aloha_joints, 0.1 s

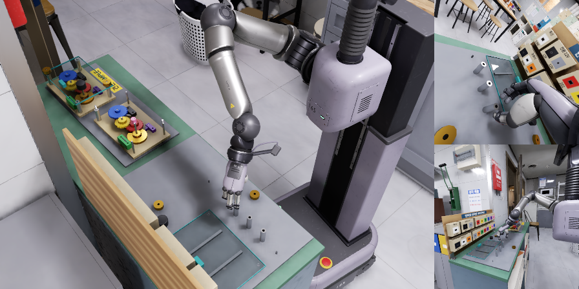R joints 123 22 54 118 -113 -37 72, 440 73 75, 0 0 -100, 78 63 0, 24, tips 12 21 104, 20 58 105, 5 58 105, -8 34 55. Torso joints 655. Base. Camera 845 648 1054, -35 -58 -74, -85 52 0
[2.144, 0.382, 0.939, 2.064, -1.969, -0.642, 1.253, 0.30, 0.012, 0.021, 0.104, 0.020, 0.058, 0.105, 0.005, 0.058, 0.105, -0.008, 0.034, 0.055, 0.655, 0.000, 0.000, 0.000]

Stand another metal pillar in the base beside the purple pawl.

[2.136, 0.380, 0.938, 2.064, -1.985, -0.641, 1.266, 0.30, 0.012, 0.021, 0.104, 0.020, 0.058, 0.105, 0.005, 0.059, 0.105, -0.008, 0.034, 0.056, 0.655, 0.000, 0.000, 0.000]
